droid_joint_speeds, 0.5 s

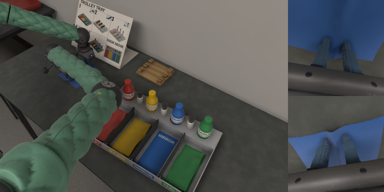R joints 63 -18 -94 61 54 -81 86, 667 448 15, 18 -1 -98, 4 100 0, 26. L joints 83 52 -114 85 87 -60 33, 807 441 14, 0 0 -100, 4 100 0, 25. Torso joints 795. Base. Camera 186 -473 922, 52 41 -75, 62 -79 0

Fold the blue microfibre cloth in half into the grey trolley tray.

[0.00, 0.00, 0.00, 0.00, 0.00, 0.00, 0.00, 0.82, 0.00, 0.00, 0.00, 0.00, 0.00, 0.00, 0.00, 0.82, 0.000, 0.000, 0.000, 0.000]
